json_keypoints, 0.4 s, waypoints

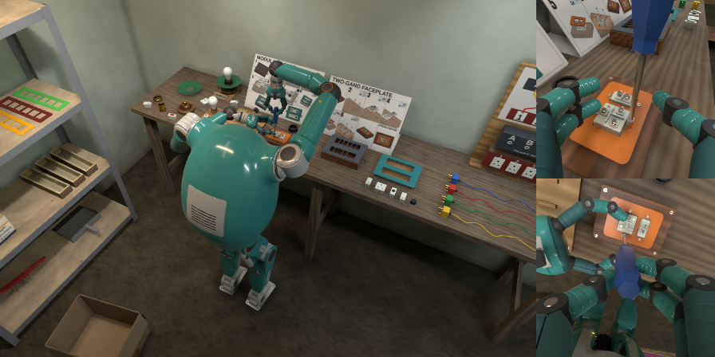R 444 54 1037, 1 2 -100, 36 -93 -1, 12, tips 0 -15 145, 12 17 146, -12 12 146. L 456 73 915, 38 -87 -33, -92 -40 -1, 50, tips 0 35 146, 12 -32 147, -12 -32 146. Base. Camera -874 -666 2171, 59 34 -73, 50 -87 0
{"right": {"points": [442.5, 52.1, 1157.4, 438.4, 69.2, 1037.7, 450.0, 39.5, 1037.3], "thumb": [0.0, -14.8, 144.6], "index": [11.5, 16.9, 145.9], "middle": [-11.5, 11.5, 146.1]}, "left": {"points": [410.7, 176.5, 954.2, 423.9, 58.8, 914.3, 487.8, 86.3, 915.0], "thumb": [0.0, 34.7, 145.6], "index": [11.5, -32.0, 146.5], "middle": [-11.5, -31.9, 146.5]}, "base": [0.0, 0.0, 0.000]}

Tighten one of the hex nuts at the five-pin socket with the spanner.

{"right": {"points": [445.0, 50.1, 1162.1, 441.2, 60.6, 1042.2, 452.6, 44.2, 1042.1], "thumb": [0.0, 1.9, 136.7], "index": [11.5, -1.1, 139.2], "middle": [-11.5, 0.8, 141.3]}, "left": {"points": [410.8, 176.5, 954.0, 423.6, 58.7, 914.1, 488.2, 86.5, 914.7], "thumb": [0.0, 34.5, 145.6], "index": [11.5, -32.8, 146.4], "middle": [-11.5, -32.7, 146.4]}, "base": [-0.1, -0.1, 0.000]}
